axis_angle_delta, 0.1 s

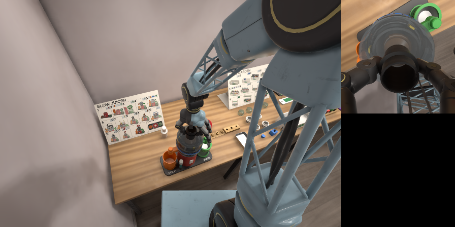R 464 96 311, -1 -4 -100, -20 -98 5, 44, tips 0 -35 175, 30 95 176, 0 33 178, -30 95 176. Base. Camera 17 203 984, 65 -1 -76, -1 -100 0

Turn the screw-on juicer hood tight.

position: 0.1 -0.1 0.0; rotation: 0.01 0.01 -1.00 1.4; gripper: 4.4; thumb: 0.0 0.1 0.0; index: 0.0 0.0 0.0; middle: 0.0 0.0 0.0; ring: 0.0 0.0 0.0
base: 0.0 0.0 0.0
